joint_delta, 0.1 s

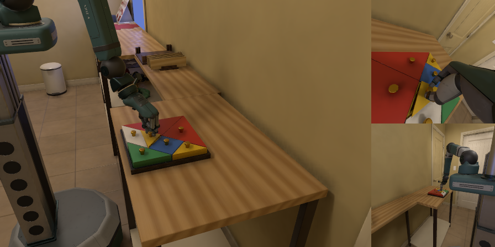R joints 52 60 107 -23 10, 414 -415 65, 8 7 -99, 50 -87 -2, 5, tips 15 32 124, 16 60 125, 7 45 62. Torso joints 848. Base. Camera 254 -1203 532, 30 82 -48, 94 -34 -1

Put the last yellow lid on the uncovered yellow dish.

R498507497497499495t502510497i501491497m500499501 B500500500
